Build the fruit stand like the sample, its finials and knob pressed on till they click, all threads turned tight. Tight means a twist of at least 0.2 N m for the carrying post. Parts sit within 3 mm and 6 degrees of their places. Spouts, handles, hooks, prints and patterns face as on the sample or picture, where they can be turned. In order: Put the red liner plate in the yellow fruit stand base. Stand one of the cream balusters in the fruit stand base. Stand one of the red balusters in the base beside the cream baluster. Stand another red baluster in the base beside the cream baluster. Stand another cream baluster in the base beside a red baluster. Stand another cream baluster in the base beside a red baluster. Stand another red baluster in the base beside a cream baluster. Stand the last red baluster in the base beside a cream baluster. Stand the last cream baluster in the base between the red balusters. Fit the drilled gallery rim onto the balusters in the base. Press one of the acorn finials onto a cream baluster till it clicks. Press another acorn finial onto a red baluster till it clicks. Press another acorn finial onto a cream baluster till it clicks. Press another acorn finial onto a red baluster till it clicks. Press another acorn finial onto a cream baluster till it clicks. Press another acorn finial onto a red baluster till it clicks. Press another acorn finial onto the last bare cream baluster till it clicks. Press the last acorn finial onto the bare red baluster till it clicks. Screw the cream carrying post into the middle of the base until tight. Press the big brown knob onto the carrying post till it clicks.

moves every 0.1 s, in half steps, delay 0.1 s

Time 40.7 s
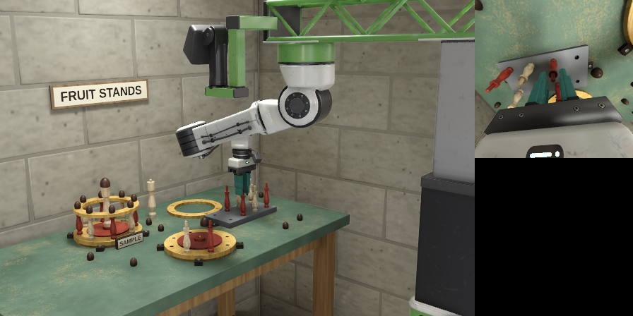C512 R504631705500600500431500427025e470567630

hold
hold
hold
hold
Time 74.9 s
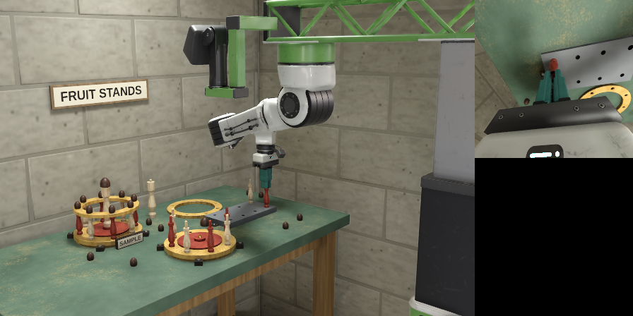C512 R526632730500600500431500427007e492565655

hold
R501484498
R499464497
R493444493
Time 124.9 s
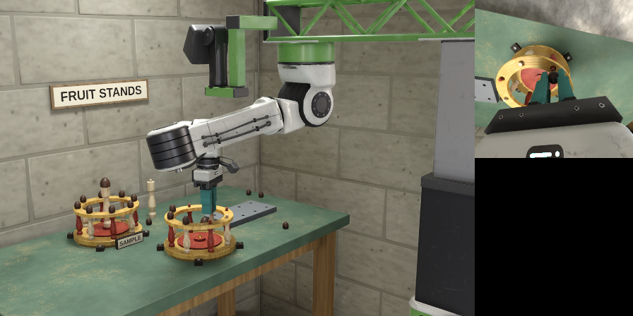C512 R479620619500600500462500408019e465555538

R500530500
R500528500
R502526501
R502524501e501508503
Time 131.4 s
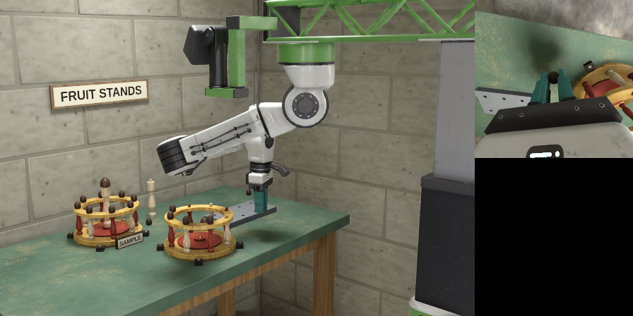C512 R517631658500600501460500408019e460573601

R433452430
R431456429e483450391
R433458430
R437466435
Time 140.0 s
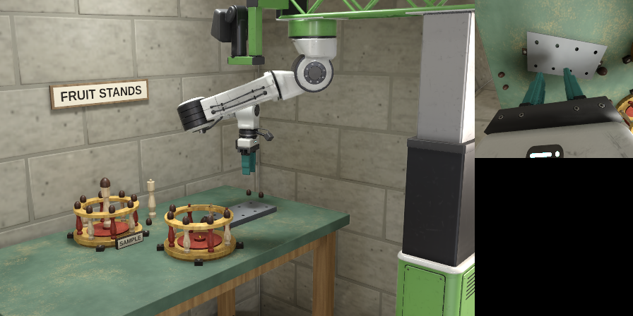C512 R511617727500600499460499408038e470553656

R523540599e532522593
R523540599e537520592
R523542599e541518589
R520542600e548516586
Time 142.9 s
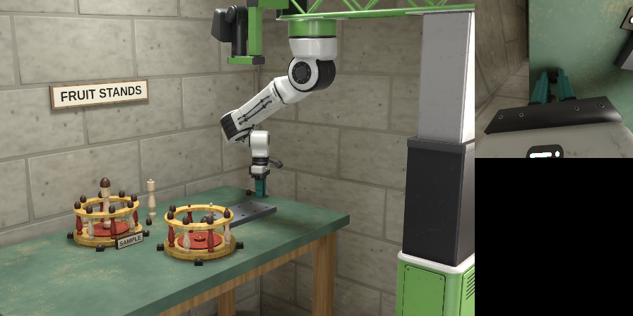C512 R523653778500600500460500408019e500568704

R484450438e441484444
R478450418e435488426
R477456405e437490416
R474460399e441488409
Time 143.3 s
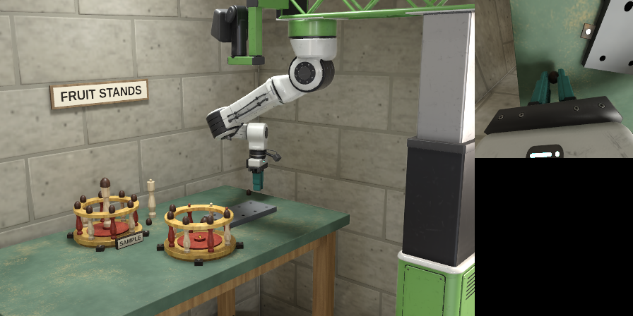C512 R520643765500600501460501408019e489565693

R476466395e449488404
R474470394e456488404
R474470394e461486400
R474472394e466482399
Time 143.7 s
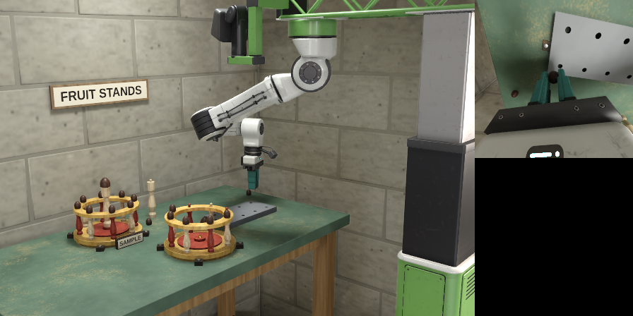C512 R514636743500600501460500408019e477562673

R474472394e472478398
R473472396e477476394
R474472394e483472391
R474470394e490468388
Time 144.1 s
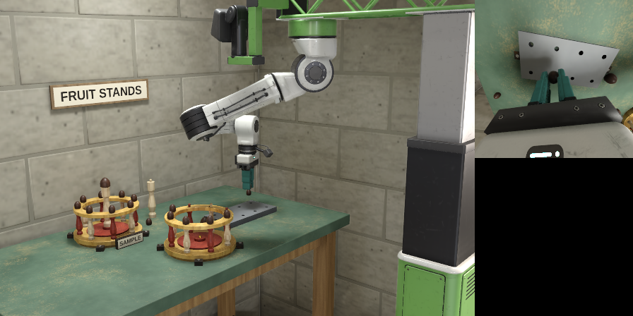C512 R509630721500600501460500408019e471558651

R473470396e497464387
R473472396e505460386
R473472396e514456384
R474472394e522450382
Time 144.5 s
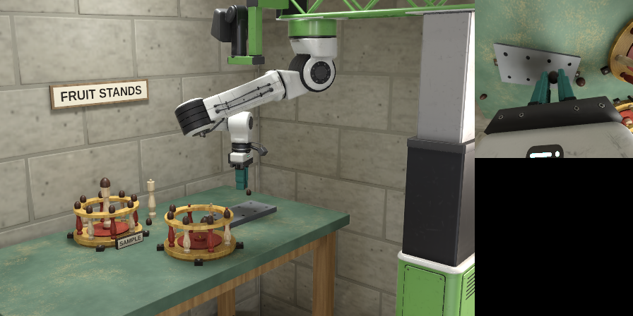C512 R503624699500600500460500408019e471551627

R475472397e530446380
R475472397e541442382
R473474396e556446384
R474478394e579470377
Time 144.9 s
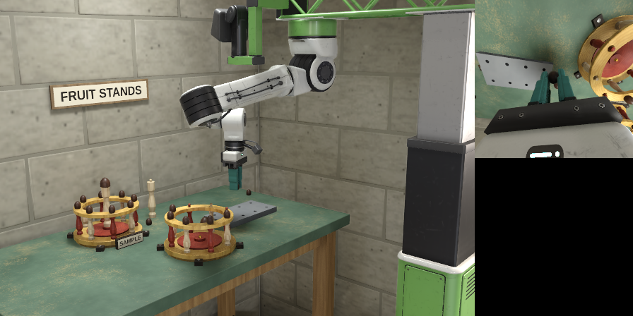C512 R498618677500600500460500408019e477539602

R474482394e589472388
R476492402
R477504415
R486516444
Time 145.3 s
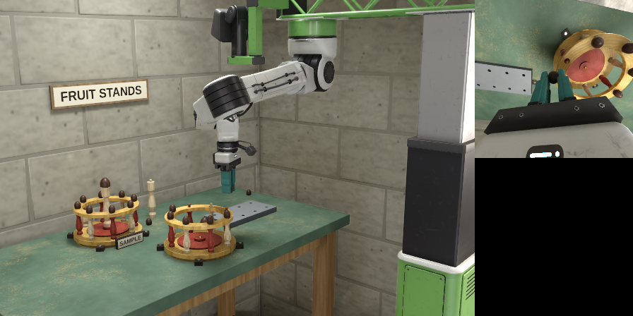C512 R492615655500600500460500408019e494532579

R493522470
R497516489
hold
hold
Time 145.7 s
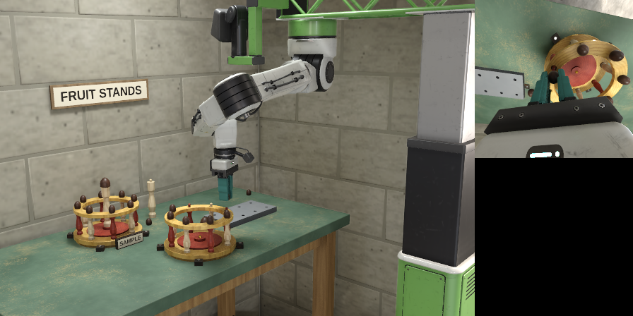C512 R491619649500600500460500408019e501531573

hold
hold
hold
R499500502
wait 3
R502514501
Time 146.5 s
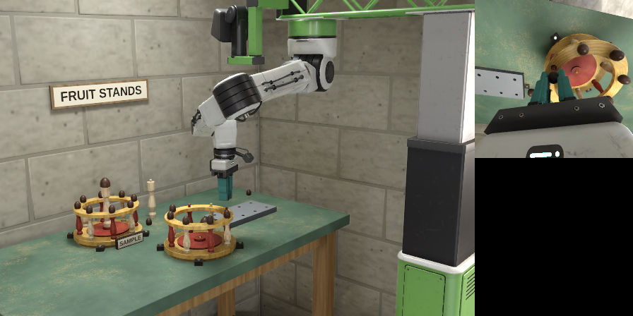C512 R491619649500600500460500408019e501531573

R502528501
R500534500
R501530498
R502528501
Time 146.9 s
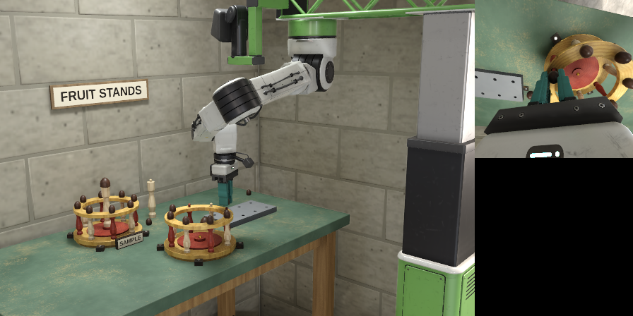C512 R491624650500600500460500408019e501534573

R500526500
R500524500
R500528500
R500530500
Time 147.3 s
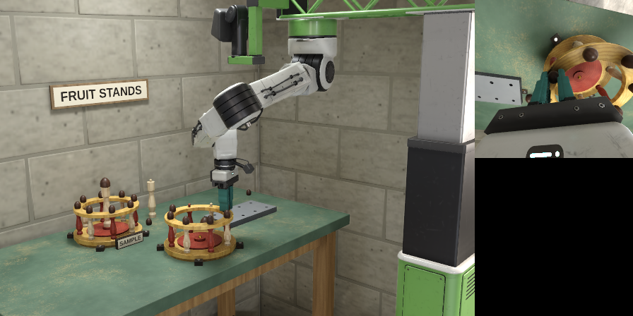C512 R491627650500600500460500408019e501537574

hold
hold
R500516500500500500511
R500502500500500500516
R502500501
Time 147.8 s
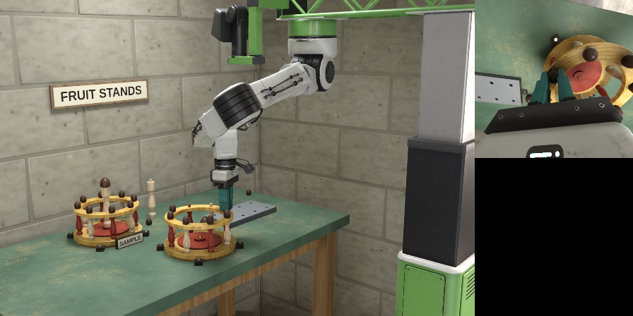C512 R491627650500600499460499408019e501537574

hold
hold
hold
R500498500
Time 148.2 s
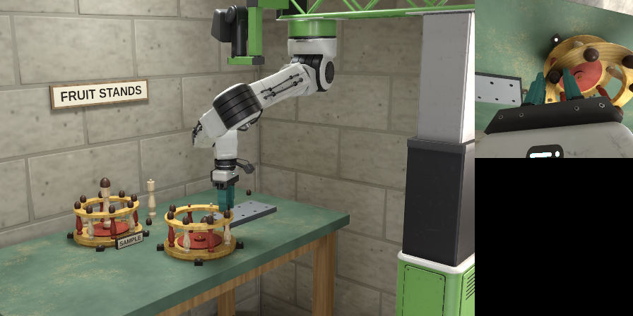C512 R491627650500600500460500408035e501537574

R500496500
R500482500
R501466503
R501448513e487470506
R503440530e472472518
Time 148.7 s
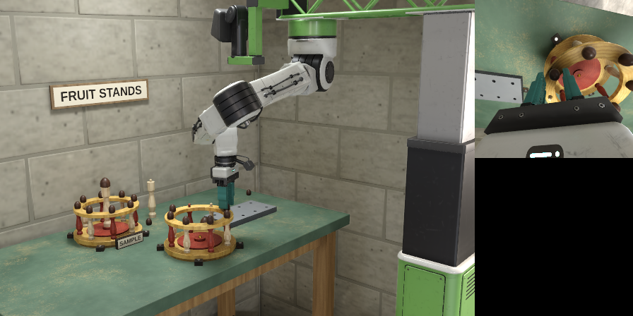C512 R491624650500600500460500408035e501535574

R509454562e449496541
R513478586e428522570
R515500604e420542591
R515514608500500500503e423550605
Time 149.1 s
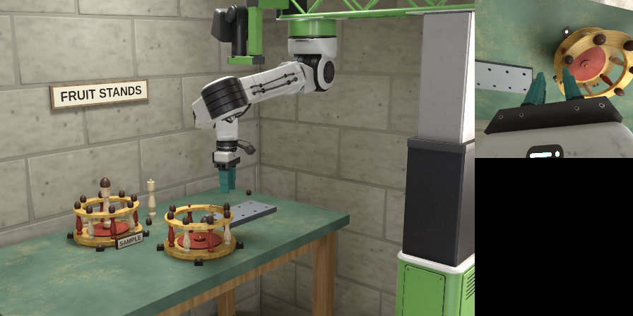C512 R493614662500600500460500408035e491534582

R516518611e432552613
R517520609e442550615
R517520609e455546618
R515520608e465542617
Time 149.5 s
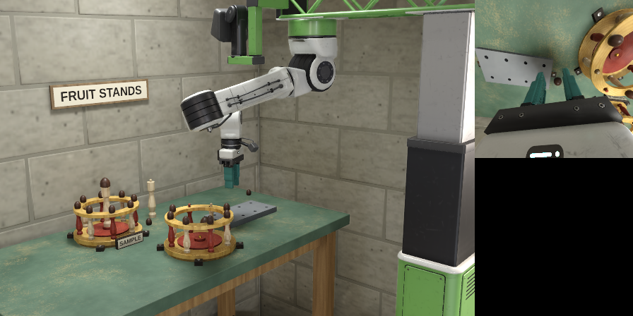C512 R496618685500600500460500408038e476544606

R514520610e474538618
R514520610e482532616
R516518611e490528614
R517518609e498524612
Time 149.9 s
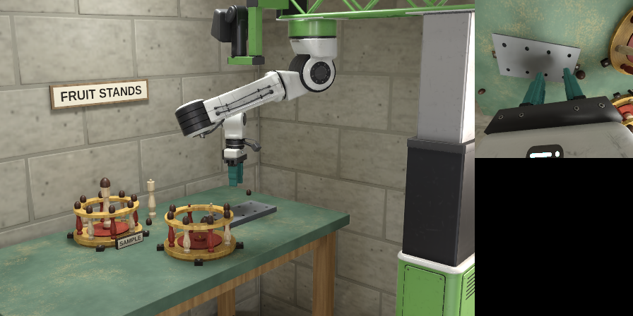C512 R499622708500600499460499408038e470552631

R515520608e505522609
R515520608e512518606
R515518608e517514605
R514518610e523510604
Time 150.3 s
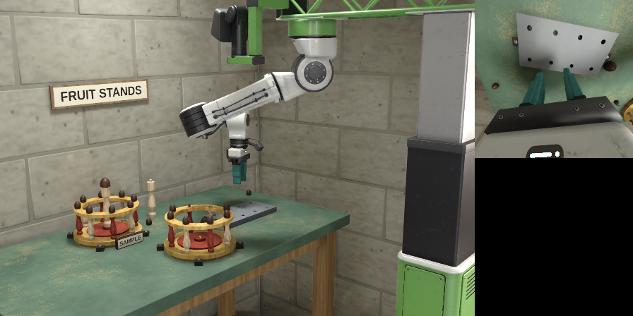C512 R502626731500600499460499408038e471557656

R514518610e528506602
R514520610e535504599
R514520610e542504599
R512522609e548502596
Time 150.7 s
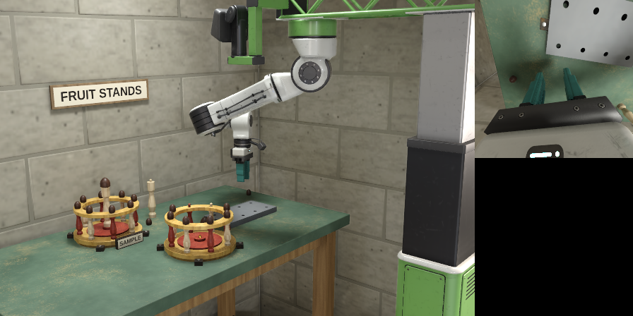C512 R506631754500600499460499408038e477559678

R512526609e557502594
R512530606e564498594
R512538595
R507542580
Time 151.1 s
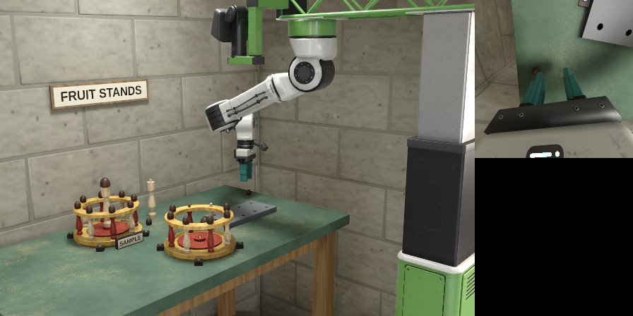C512 R509636777500600499460499408038e490559699

R503540552
R499532528
R496518510
hold
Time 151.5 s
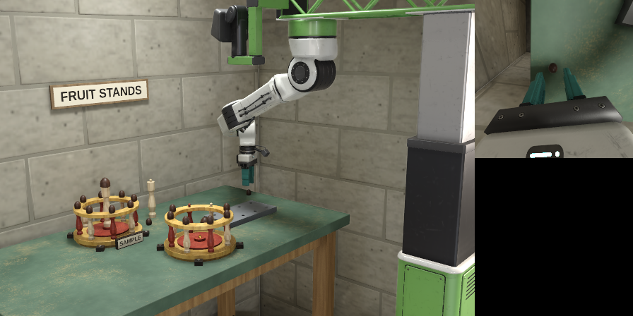C512 R510645789500600499460499408038e502561711

hold
hold
hold
R501516498
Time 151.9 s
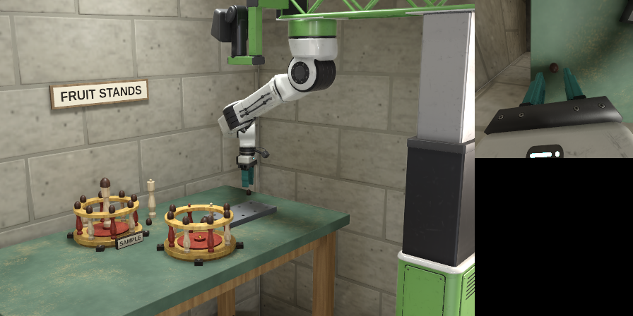C512 R510646789500600500460500408038e502561711

R502532497
R502542497
R501540498500500500462
R503528499
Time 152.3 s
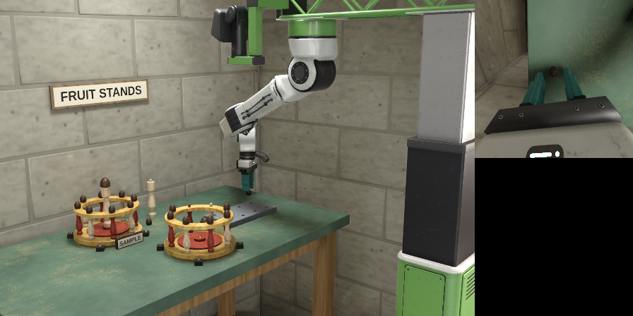C512 R510651789500600500460500408038e505564711

R501512498
R500502500
hold
hold
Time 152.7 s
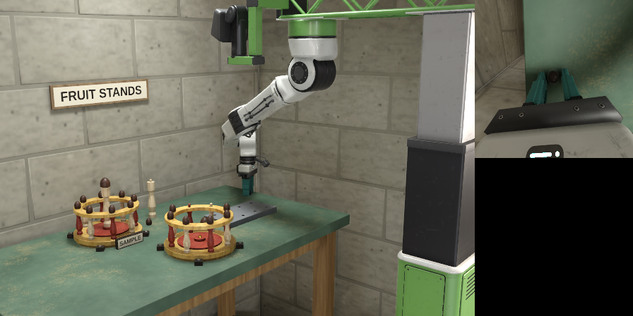C512 R510655789500600500460500408027e507565712

hold
hold
hold
R499484494
R497468486
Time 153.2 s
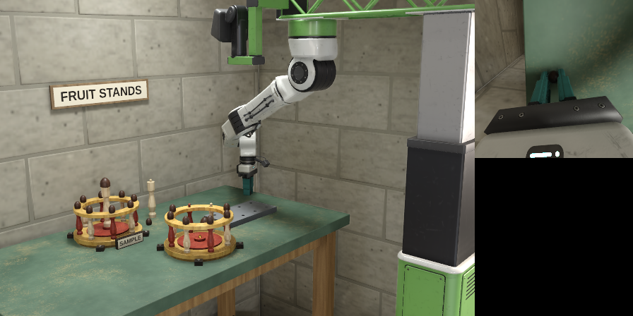C512 R510655789500600500460500408019e507565712

R491454466e442484457
R485450441e426486437
R478450418e419490419
R476456407e424494406
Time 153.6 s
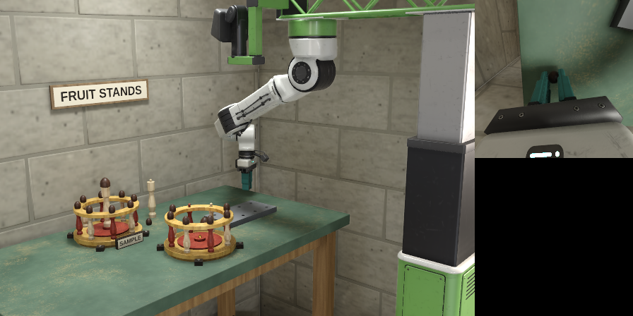C512 R509647782499600500460500408019e496563704

R475462400e433494404
R475466397e441492402
R473468396e449492400
R473470396e456490400
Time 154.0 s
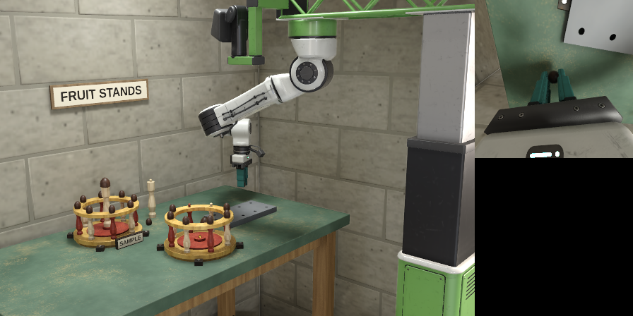C512 R504638762499600500460500408019e481561684

R473472396e463490397
R473472396e469486396
R473470396e474482394
R473470396e481482394
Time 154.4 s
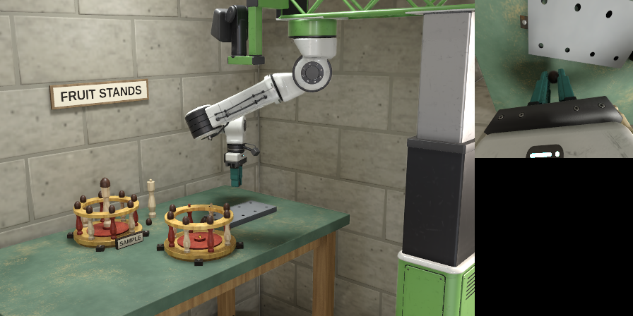C512 R498632740500600500460500408019e473559662

R472472398e487478393
R472472398e492474391
R475472397e498470393
R475470397e506470388
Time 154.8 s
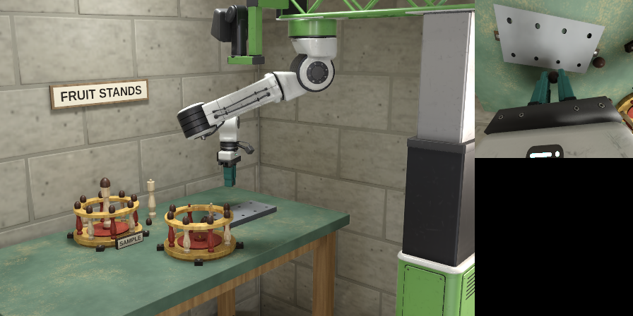C512 R492626718500600500460500408019e470555639

R473470396e515468389
R473472396e521462391
R474474399e528460390
R474474399e537462396
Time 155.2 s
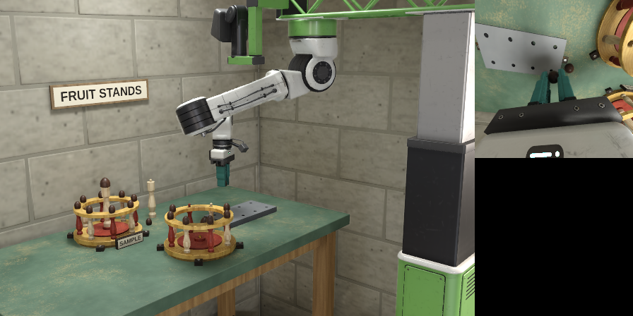C512 R487620696500600500460500408019e473548616

R475478397e545460394
R475482397e552458398
R475492404
R478504418
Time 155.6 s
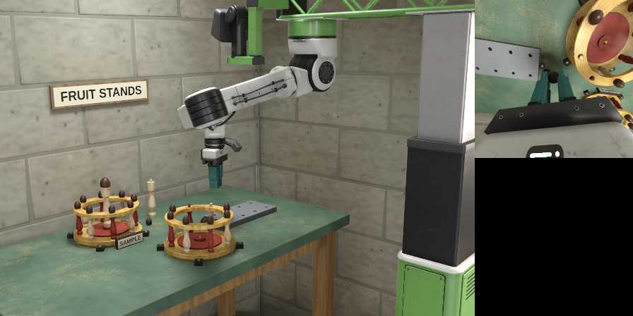C512 R481615674500600500460500408019e482539594

R484516446500500500500
R493522470
R497516489
hold
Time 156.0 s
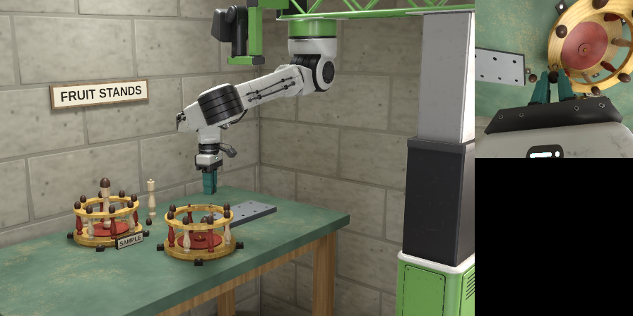C512 R478618662500600500460500408019e491538583

hold
hold
R500514500
R500528500
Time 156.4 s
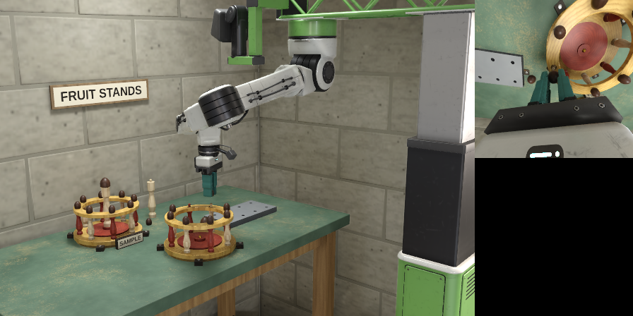C512 R478619662500600500460500408019e491538583

R500534500
R500530500
R500528500
R503526499
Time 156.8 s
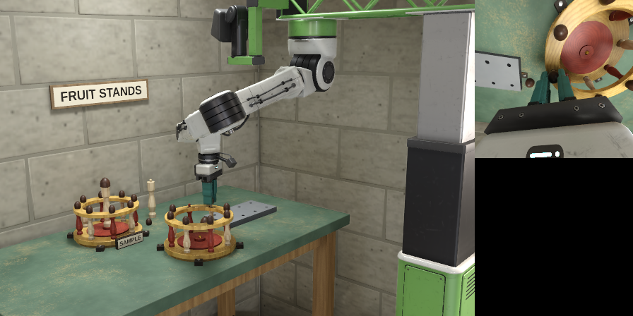C512 R478626661500600500460500408019e492542584

R503524499
R501528498
R500530500
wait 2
R500516500500500500511e500504500
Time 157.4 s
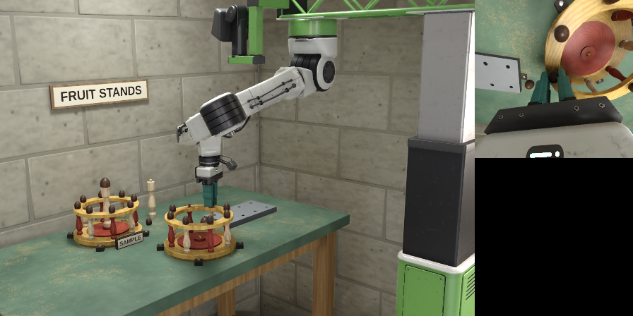C512 R478627661500600500460500408019e492543584

R500504500500500500516e498496499
R500500500e500498500
Re501500498
hold
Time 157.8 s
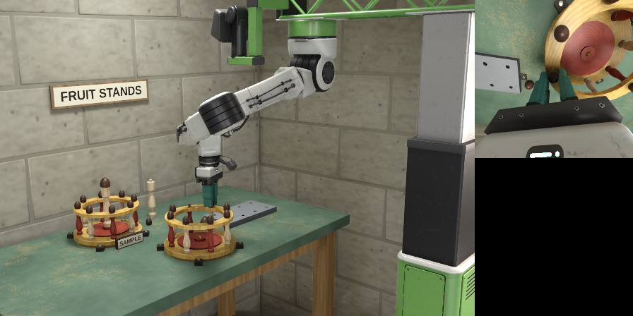C512 R478627662500600499460499408027e491543584

R500496500
R500480500
R499464502502498501500
R490450513501494503500
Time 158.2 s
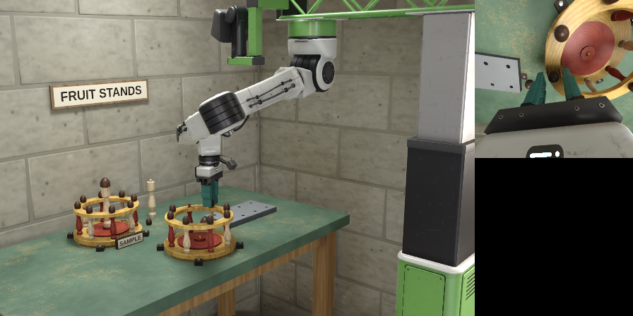C512 R478626662500600500460500408035e491542584

R478446528501490506503
R458462552500488507500e459488543
R442488567500488507500e449502563
R428514578500488507500e448520576
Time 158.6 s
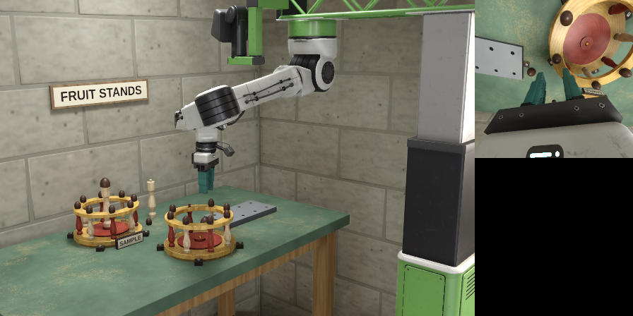C512 R473616667496600500466499406035e487538588

R422530576502488508500e455526576
R419540570502490508500e463530574
R414546562502490508500e470530571
R409550554502488508500e476532568
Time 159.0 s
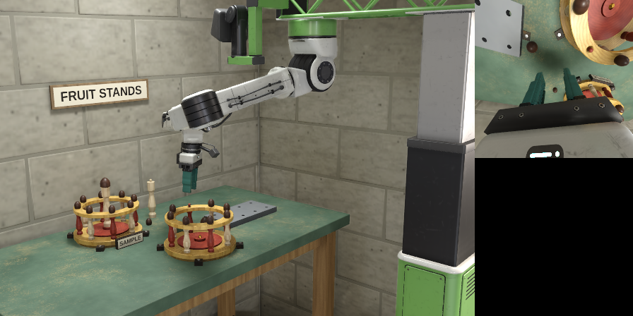C512 R457621683491600500474498403038e477543604

R406550545504488509500e481528564
R403552538504488509500
R403554531503488511500
R410556524504488509500
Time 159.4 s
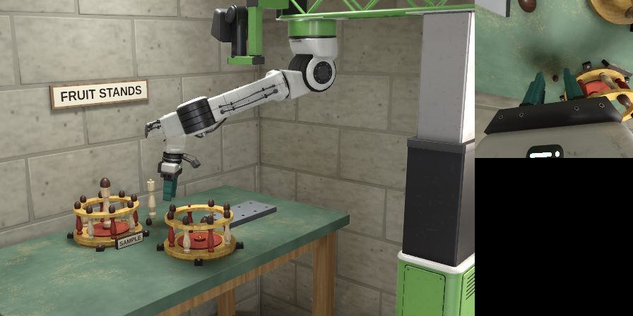C512 R438632693486599501483499401038e473549618

R423552518504490509500
R444544510502490508500
R468534506502490508500
R486520500503492507500
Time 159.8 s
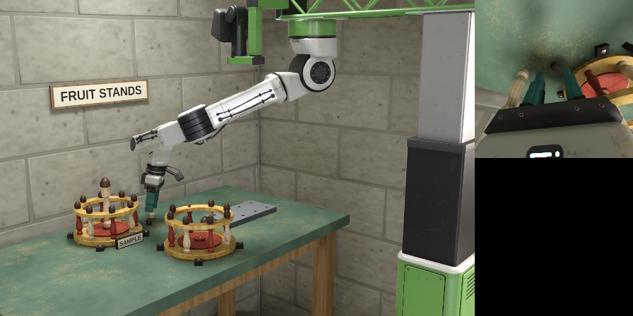C512 R422643698481598501491499400038e472556630

R496508500
hold
hold
R500514496e498498503
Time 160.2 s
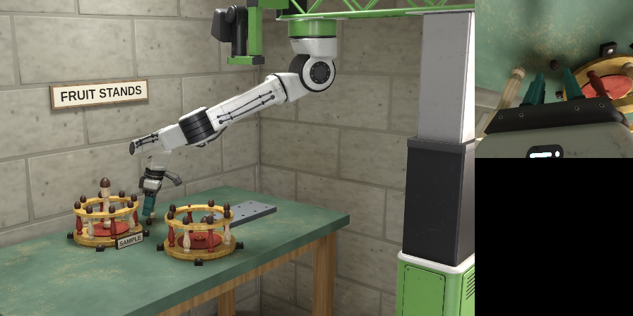C512 R420645698478598502495501400038e473558631

R501532494e502510508
R500542496
R501542498499500502462
R500528500
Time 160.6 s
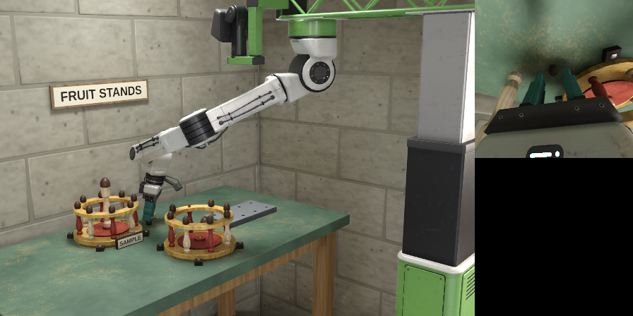C512 R420651697478598502494500400038e473560632

R500512500500500500500
hold
hold
hold
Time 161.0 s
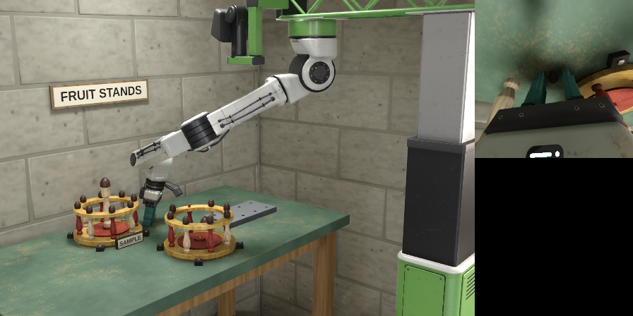C512 R420655697478597501495500400029e474562634

hold
hold
hold
R503484499
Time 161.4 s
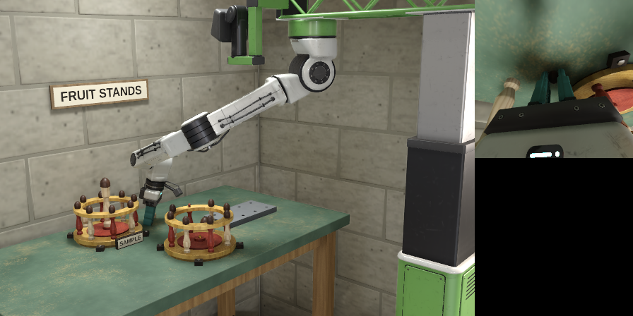C512 R420655697478597501495500400019e474562634

R505466496
R514446485
R529434473e496462443
R544430459e502458426
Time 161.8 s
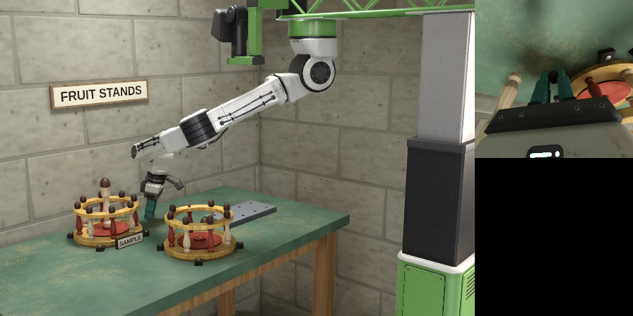C512 R422646695477597501495500400019e473559629

R555432450e510462419
R561436444e518462415
R566440440e523464418
R569446439e528468421
